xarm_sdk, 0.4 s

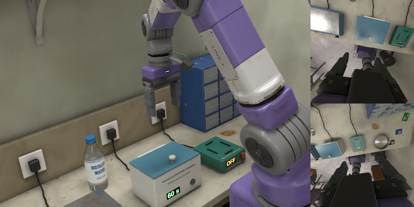R 506 -196 442, 0 0 -100, 0 -100 0, 94. L 404 153 344, 2 0 -100, 0 -100 0, 79. Camera -298 701 709, 75 -55 -37, -62 -78 -9
right.set_servo_cartesian([506.4, -196.3, 442.0, -180.0, 0.0, 0.1])
right.set_gripper_position(850)
left.set_servo_cartesian([404.4, 153.3, 344.5, 179.8, -1.1, 0.0])
left.set_gripper_position(714)

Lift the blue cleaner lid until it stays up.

right.set_servo_cartesian([506.6, -196.3, 441.8, -180.0, 0.0, 0.1])
left.set_servo_cartesian([424.3, 130.0, 257.9, 180.0, -6.3, 0.0])
left.set_gripper_position(503)
